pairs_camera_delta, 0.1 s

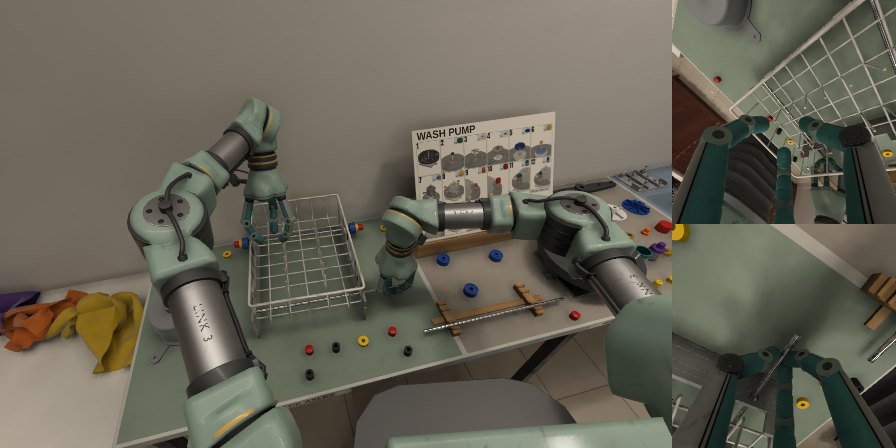R 135 161 788, 0 72 69, 21 67 -71, 3, tips 0 -13 147, 4 5 145, -7 5 144. L -142 21 705, 4 92 40, -4 -40 92, 40, tips 0 28 147, 24 -14 147, -24 -14 147. Base. Camera 1571, -2 -72 -69

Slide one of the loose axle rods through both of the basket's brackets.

R: position x=-3 y=+0 z=+0 rotation rx=-0.8 ry=-1.6 rz=+1.7 grip=-3 thumb thumb_x=+0 thumb_y=+14 thumb_z=-7 index index_x=-13 index_y=-10 index_z=-10 middle middle_x=+12 middle_y=-7 middle_z=-8 | L: rotation rx=+0.0 ry=+0.0 rz=+0.0 grip=+1 index index_x=+0 index_y=+0 index_z=+0 middle middle_x=+0 middle_y=+0 middle_z=+0 | base forward=+0 left=+0 turn_left=+0.0
